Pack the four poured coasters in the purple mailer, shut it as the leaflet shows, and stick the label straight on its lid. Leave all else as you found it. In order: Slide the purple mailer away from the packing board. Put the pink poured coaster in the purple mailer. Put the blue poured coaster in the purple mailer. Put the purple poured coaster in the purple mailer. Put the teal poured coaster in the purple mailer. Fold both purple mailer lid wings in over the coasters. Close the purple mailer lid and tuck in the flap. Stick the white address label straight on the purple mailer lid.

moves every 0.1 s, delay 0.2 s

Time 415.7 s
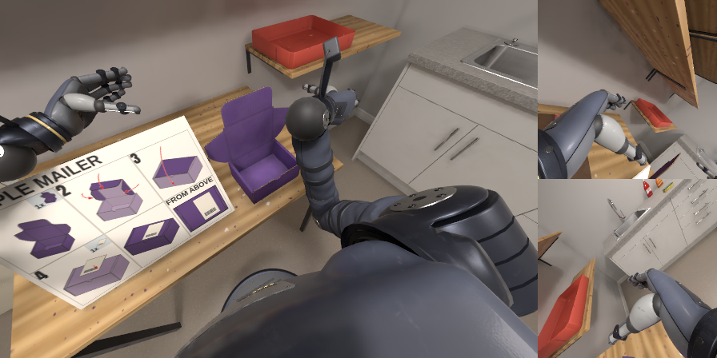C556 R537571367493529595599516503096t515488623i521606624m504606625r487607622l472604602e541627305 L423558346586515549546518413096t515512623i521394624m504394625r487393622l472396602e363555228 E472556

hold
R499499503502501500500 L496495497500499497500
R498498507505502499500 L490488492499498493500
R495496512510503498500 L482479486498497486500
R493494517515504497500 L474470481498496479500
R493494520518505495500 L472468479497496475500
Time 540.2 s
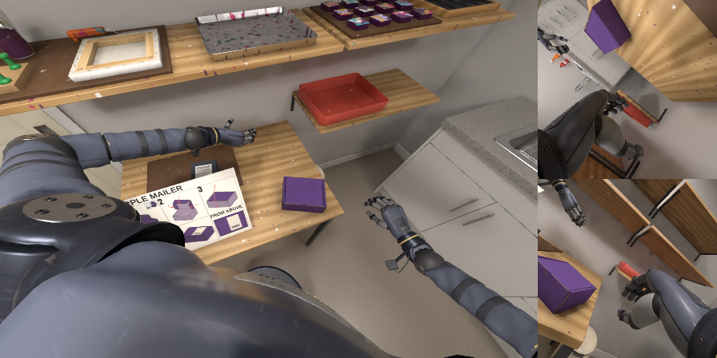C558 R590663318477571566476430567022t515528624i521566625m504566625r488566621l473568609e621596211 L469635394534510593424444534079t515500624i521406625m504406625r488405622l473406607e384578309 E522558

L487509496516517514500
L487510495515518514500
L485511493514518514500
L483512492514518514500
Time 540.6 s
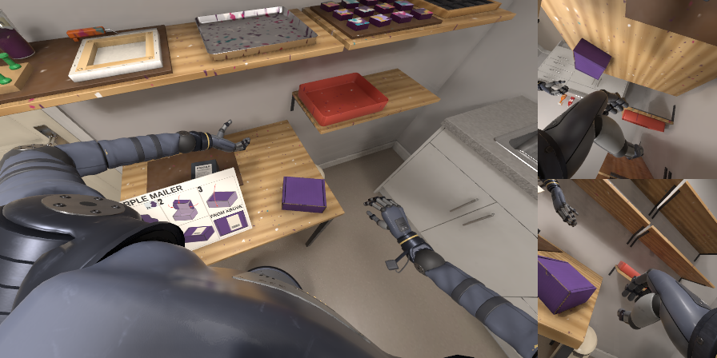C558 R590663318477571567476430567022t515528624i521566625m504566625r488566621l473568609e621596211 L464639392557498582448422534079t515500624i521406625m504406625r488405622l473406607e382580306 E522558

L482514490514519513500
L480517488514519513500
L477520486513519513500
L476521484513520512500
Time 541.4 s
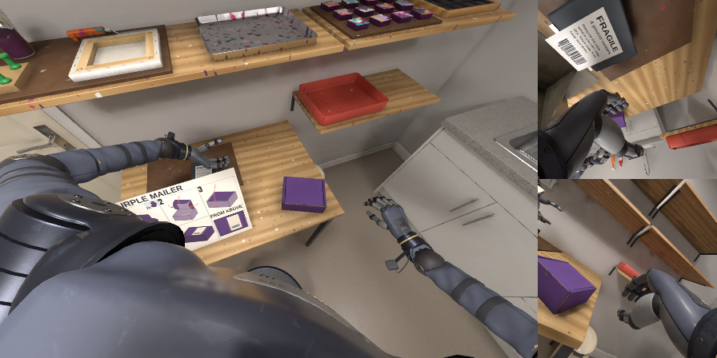C558 R590663318477571567476430567022t515528624i521566625m504566625r488566621l473568609e621596211 L448654379593500538495401513079t515500624i521406625m504406625r488405622l473406607e380582302 E522558

hold
hold
hold
hold
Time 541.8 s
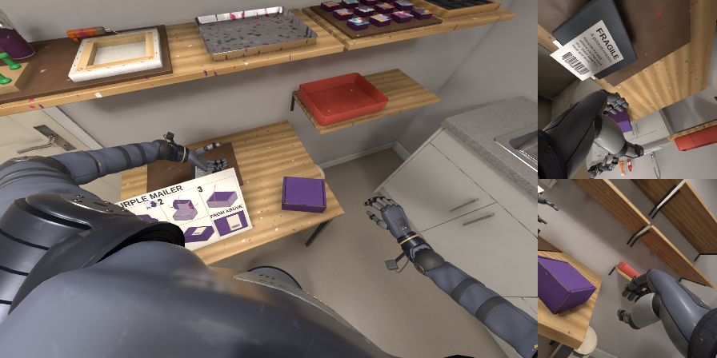C558 R590663318477571567476430567022t515528624i521566625m504566625r488566621l473568609e621596211 L447655379593501537496401513079t515500624i521406625m504406625r488405622l473406607e380582302 E522558

L500499500
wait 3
Lt500501500i500499500m500502500
Lt500504500i498496500m500516496r500509499l500501500
Lt500508500i496492500m500535482r500535489l502521503
Lt500510499i495491499m502544460r501551466l506548489
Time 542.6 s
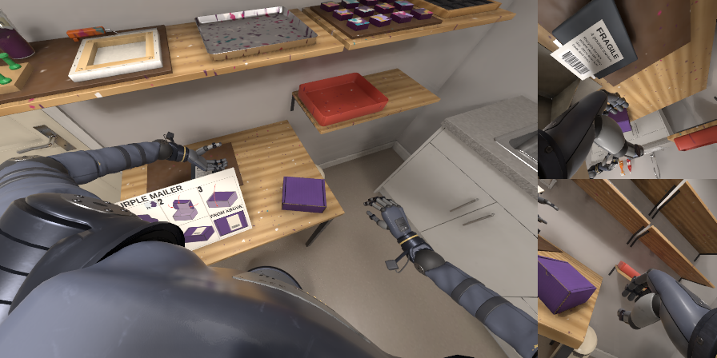C558 R590663318477571567476430567022t515528624i521566625m504566625r488566621l473568609e621596211 L447654379593501537496401513079t515501624i521406625m504408625r488406622l473406607e380582302 E522558

Lt500507498i496493498m502531457r502540451l507551462
Li498497499m502513471r501516461l503528452
Lr501503483l501506468
Lm500501496l499497488
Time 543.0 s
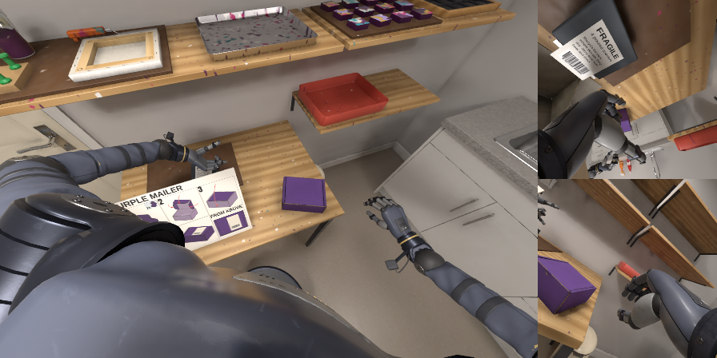C558 R590663318477571567476430567022t515528624i521566625m504566625r488566621l473568609e621596211 L447654379593501537496401513072t515512623i515395624m506455581r489459579l479462583e380582302 E522558

Lt501501500r501500498l500499497
Rt506502500i500506501m500501501 Lm500500499r500499496l500499497
Rt530515497i501528501m499515503r499507502l499502500 Lr500500496
Rt547534484i503555490m499541503r498522503l497509500 Lr500500498
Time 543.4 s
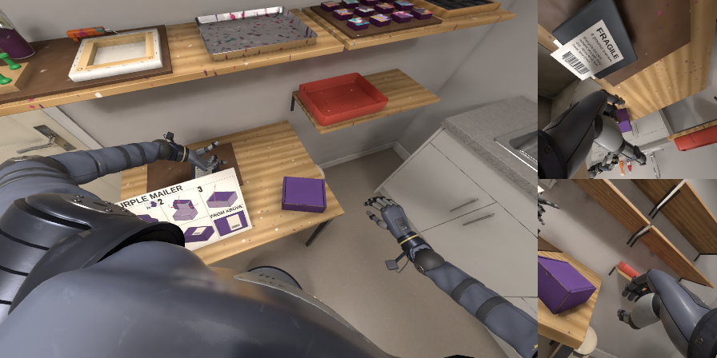C558 R590663318477571567476430567023t516529624i522567625m504566625r488566621l473568609e621596211 L447654379593501537496401513072t516512623i515394624m506457574r490459568l478461561e380582302 E522558

Rt543550468i504558479m500568489r497550495l492528495
Rt516556457i503541477m501563479r496561482l489544483 Lt499500500
Rt493544465i502521484r497552474l491538481
Rt492522481i501509492r499519488l497522485
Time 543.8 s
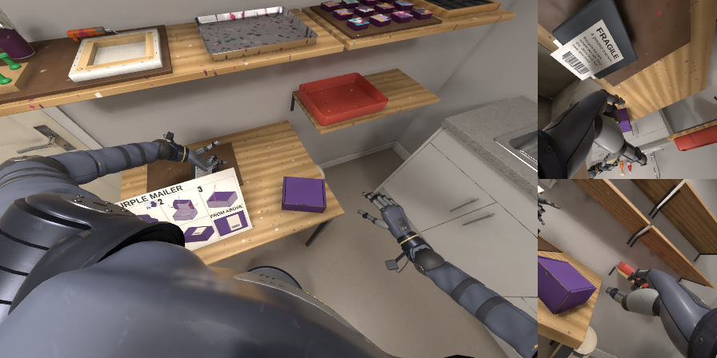C558 R590663318477571567476430567040t568569602i525626612m504623624r485605622l467588607e621596211 L447654379593501537496401513072t516513623i515394624m506457574r490460567l478461560e380582302 E522558

Rt496506495i499500500m500505495r500506494l500508493
Rt499491507i493476518m499478513r501490507l500502498
Rt492477513i491444527m499430514r502450516l502477513
Rt480464511i493421519m501404481r506411494l511436508
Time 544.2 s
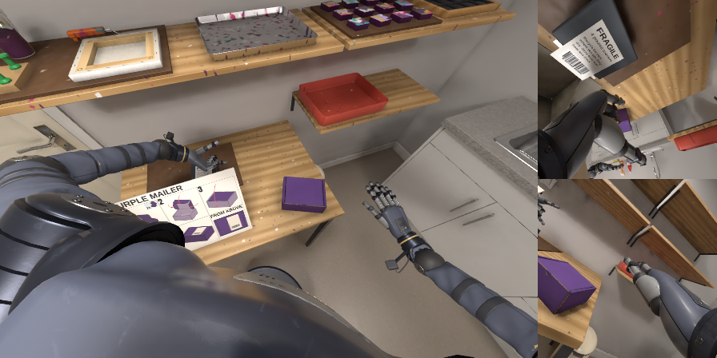C558 R590663318477571567476430567027t561600576i525637603m504647608r483638604l461619589e621596211 L447654379593501537496401513072t515512623i515394624m506457574r490460567l478461560e380582302 E522558

Rt469458499i498437505m503427452r506419456l515425479
Rt472466495i500467497m502469456r503457449l511449460
Rt482479495i500492498l507485467
Rt492492497i500498499m500499494l503498487
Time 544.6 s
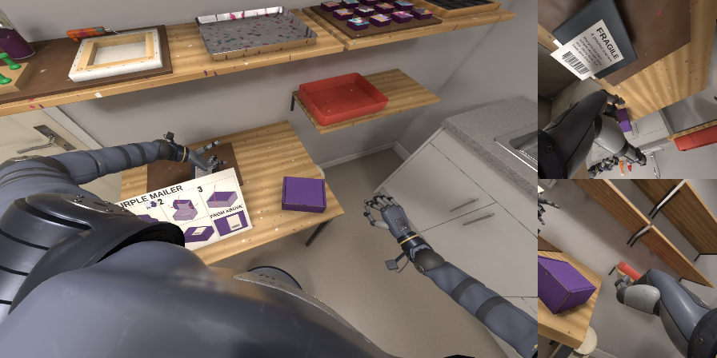C558 R590663318477571566476430567000t535559586i517555627m506545585r489542584l472544585e621596211 L447654379593501537496401513072t515512623i515394624m506457574r490460567l478461560e380582302 E522558

Rt495498496m500500498r500500497l501500494 Lt500497501i500501500
Rt498500497 L492501500500500501500t500485502i500509502
Rt499500497 L481502500t500483501i500512501
Rt499500498 L469504501499500501500i500515501
